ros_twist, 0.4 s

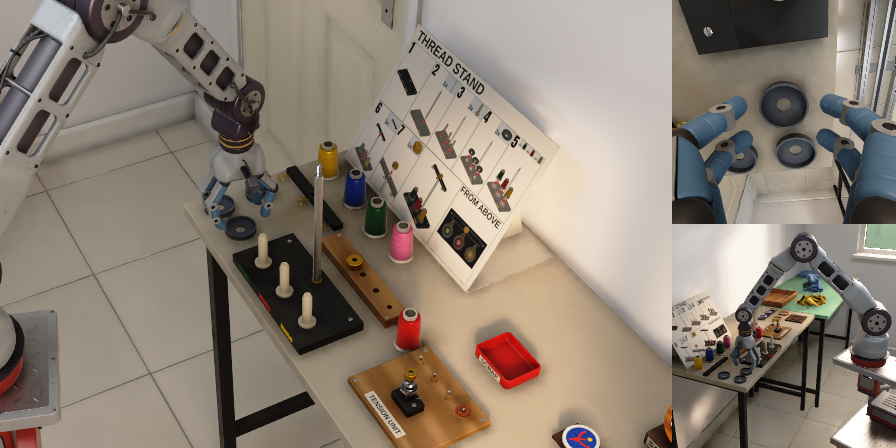R 615 -447 49, 0 0 -100, -21 98 0, 65, tips 18 -40 146, 18 40 146, -18 40 146, -18 -40 146. Camera -892 -281 1363, 73 -17 -66, -20 -98 3

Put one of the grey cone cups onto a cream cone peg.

twist: {linear: {x: -0.001, y: 0.000, z: -0.073}, angular: {x: 0.00, y: 0.00, z: 0.00}}
gripper: {position: 0.043}
thumb: {thumb_x: 0.000, thumb_y: 0.025, thumb_z: 0.000}
index: {index_x: 0.000, index_y: -0.025, index_z: 0.000}
middle: {middle_x: 0.000, middle_y: -0.023, middle_z: 0.000}
ring: {ring_x: 0.000, ring_y: 0.023, ring_z: 0.000}
